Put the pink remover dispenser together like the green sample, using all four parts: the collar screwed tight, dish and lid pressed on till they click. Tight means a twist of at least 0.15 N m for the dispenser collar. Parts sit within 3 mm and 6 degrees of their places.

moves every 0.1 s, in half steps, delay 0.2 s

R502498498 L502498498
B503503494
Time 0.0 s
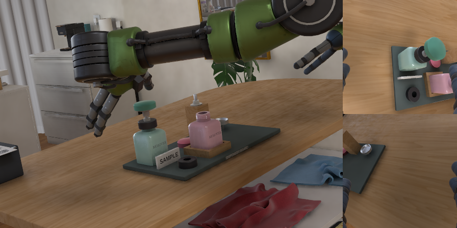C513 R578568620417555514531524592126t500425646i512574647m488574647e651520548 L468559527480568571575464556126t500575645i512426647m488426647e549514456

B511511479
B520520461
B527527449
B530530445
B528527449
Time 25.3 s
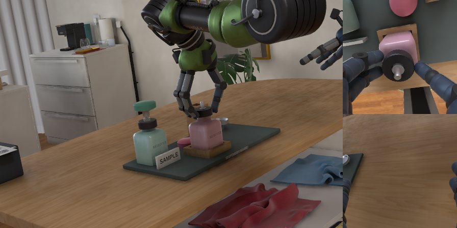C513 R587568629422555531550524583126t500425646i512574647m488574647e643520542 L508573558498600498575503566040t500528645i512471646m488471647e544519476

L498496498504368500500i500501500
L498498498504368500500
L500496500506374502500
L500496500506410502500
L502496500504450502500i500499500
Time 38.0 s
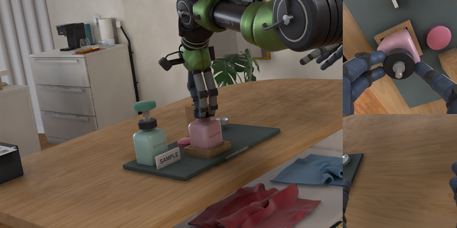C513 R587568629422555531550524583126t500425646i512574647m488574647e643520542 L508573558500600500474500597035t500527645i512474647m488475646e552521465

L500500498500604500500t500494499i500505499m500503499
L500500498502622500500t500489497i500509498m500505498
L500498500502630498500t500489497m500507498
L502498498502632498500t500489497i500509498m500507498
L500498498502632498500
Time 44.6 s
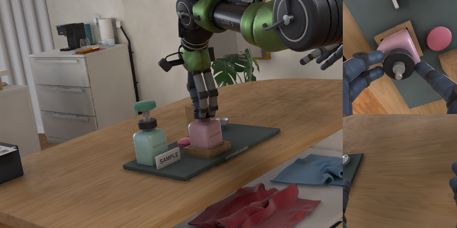C513 R587568629422555531550524583126t500425646i512574647m488574647e643520542 L507573558500600500470500595040t500529646i512472646m488472646e552521465

hold
L502498498500506500500t500496500i500504500m500504500
L502498498500514500500
L500498498500530500500t500496500i500504500m500504500
L500500498500550500500t500499500i500499500m500504500
L500500496500578500500t500501500i500499500m500501500
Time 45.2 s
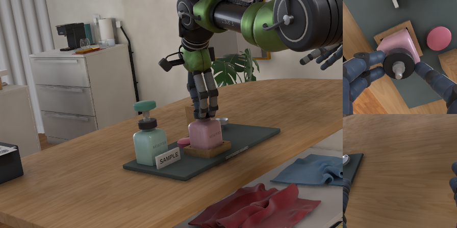C513 R587568629422555531550524583126t500425646i512574647m488574647e643520542 L508573558500600500474500597035t500527645i512474647m488475646e552521465

L502500498500604500500t500496499i500503499m500502499
L500500498500622500500t500492498i500507499m500504499
L500500498502630498500t500488497i500509498m500506498
L500498498502632498500m500507498
L500498498502632498500
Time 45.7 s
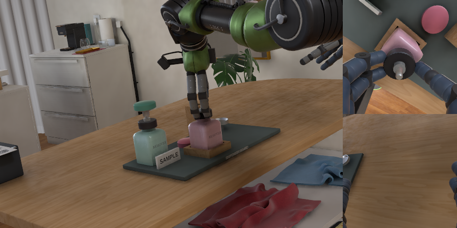C513 R587568629422555531550524583126t500425646i512574647m488574647e643520542 L508574558499600499537501593033t500526645i512475646m488476646e548520471

L500498498500632498500i500508498
L500498498500624498500
L502498498500590498500
hold
L502498498
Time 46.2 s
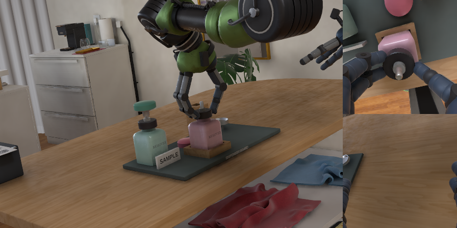C513 R587568629422555531550524583126t500425646i512574647m488574647e643520542 L508574558499600500594501535032t500525645i512475646m488476646e541517480

L502498498498506500500
hold
hold
hold
L500498498500496500500t500495499i500504499m500504499
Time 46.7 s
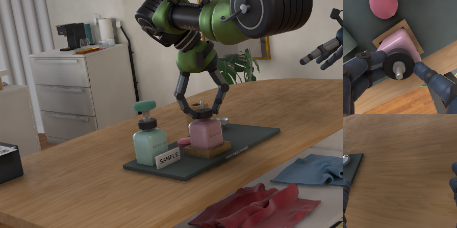C513 R587568628422555531550524583126t500425646i512574647m488574647e643520542 L508574558500600500599500514032t500525645i512475646m488476646e539516484

L500498498500490500500t500501500i500501500m500501500
L500498498500474500500t500502500i500498500m500498500
L500498498500452500500t500503500i500497500m500497500
L500500498500422500500
L500500498500394500500t500501500
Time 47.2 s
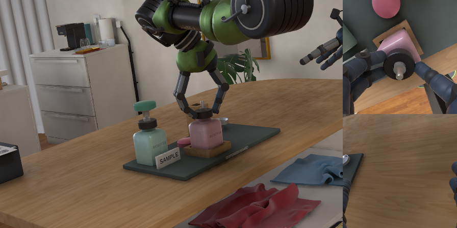C513 R587568629422555531550524583126t500425646i512574647m488574647e643520542 L508574558500600499598500522036t500527645i512474646m488475646e539516483

L500500498502378500500m500499500
L500498498502370500500
L500498498502368500500t500501500m500499500
L500498500502366502500
L500498500502366502500
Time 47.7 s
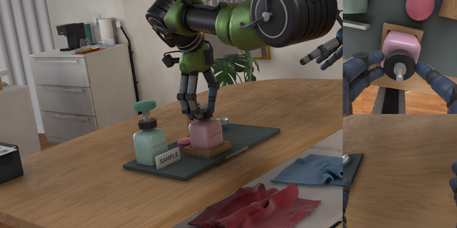C513 R587568628422555531550524583126t500425646i512574647m488574647e643520542 L508574558501600498545501589039t500529645i512472646m488473646e547520471

L500496500504374502500
L500496500504410502500
L500498500
L500498500502482502500
hold
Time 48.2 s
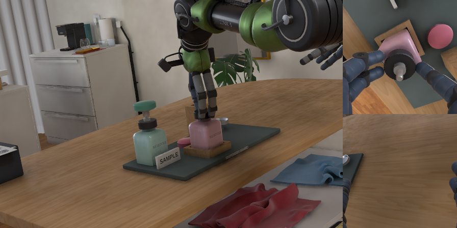C513 R587568629422555531550524583126t500425646i512574647m488574647e643520542 L508574558501600500474501596040t500530645i512472646m488472646e552521465

hold
hold
L500498498500506500500t500496500i500505500m500504500
L500498498500516500500
L500500498500542500500t500496500
L500500498500570500500t500501500i500499500m500504500
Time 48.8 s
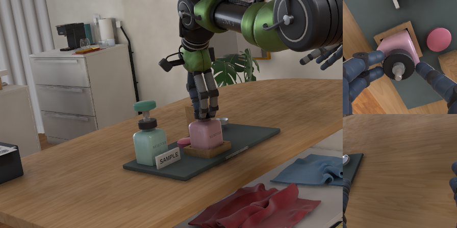C513 R587568629422555531550524583126t500425646i512574647m488574647e643520542 L508574558500600500471500596037t500528645i512473646m488474646e552521465

L502500498500602500500t500494499i500505499
L502500498500624498500t500486496i500510497m500508498
L502500498502638498500t500480493i500515496m500512496
L500498498502638498500m500513496
L500498500502612498500t500481494i500516496m500514496
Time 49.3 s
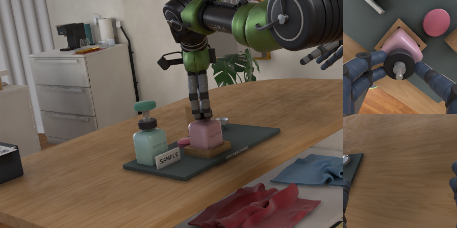C513 R588568629422555531550524583126t500425646i512574647m488574647e643520542 L508574558500600499521501598033t500526645i512475646m488476646e550520468

L500498500502582498500t500482494
L502498498502558498500
L502498498500546498500
L502498498500542498500
L500498498500542498500
